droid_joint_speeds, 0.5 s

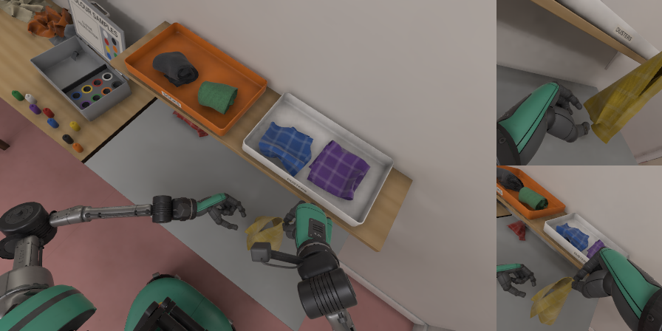R joints 96 36 -51 108 70 -93 51, 506 -51 408, 6 20 -98, 96 26 11, 0, tips 15 40 125, 17 51 126, 6 45 63, -10 43 56, -22 42 51. L joints 36 60 -42 124 53 -27 83, 492 52 187, 5 -90 -43, -100 -6 1, 16, tips 15 -25 124, 15 -69 125, 6 -43 74, -10 -40 66, -22 -39 60. Torso joints 220. Base. Camera 322 3 978, 38 15 -91, 58 -81 11

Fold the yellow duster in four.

[0.34, -0.24, -0.34, -0.22, -0.08, -0.37, -0.08, 1.00, 0.000, 0.000, 0.000, 0.000, 0.000, 0.000, 0.000, 0.000, 0.000, 0.000, 0.000, 0.000, 0.000, 0.000, 0.000, 0.00, 0.00, 0.00, 0.00, 0.00, 0.00, 0.00, 0.84, 0.000, 0.000, 0.000, 0.000, 0.000, 0.000, 0.000, 0.000, 0.000, 0.000, 0.000, 0.000, 0.000, 0.000, 0.000, 0.002, 0.000, 0.000, 0.000]
